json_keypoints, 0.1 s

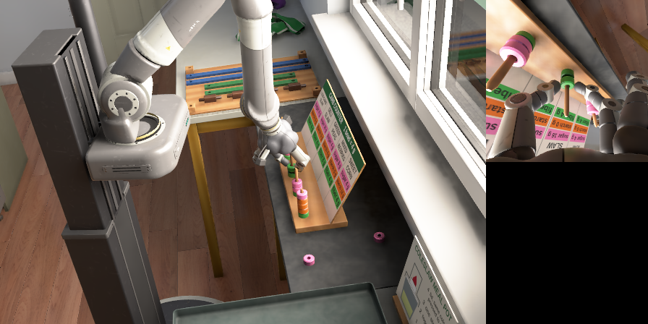R 417 221 67, 23 33 -92, -83 56 0, 25, tips 0 -24 176, 30 110 168, 0 24 178, -30 110 168. Camera 531 -1227 1083, -14 81 -56, 99 10 -11
{"arm": {"points": [389.6, 180.9, 176.8, 435.2, 208.3, 66.9, 398.3, 233.5, 67.0], "thumb": [0.0, -24.3, 175.5], "index": [30.3, 110.3, 168.0], "middle": [0.0, 23.6, 178.4], "ring": [-30.3, 109.7, 168.3]}}

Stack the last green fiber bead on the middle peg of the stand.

{"arm": {"points": [389.4, 180.3, 172.3, 436.7, 206.7, 62.6, 396.9, 233.9, 62.6], "thumb": [0.0, -26.9, 175.5], "index": [30.3, 109.6, 168.3], "middle": [0.0, 26.0, 178.3], "ring": [-30.3, 110.0, 168.1]}}
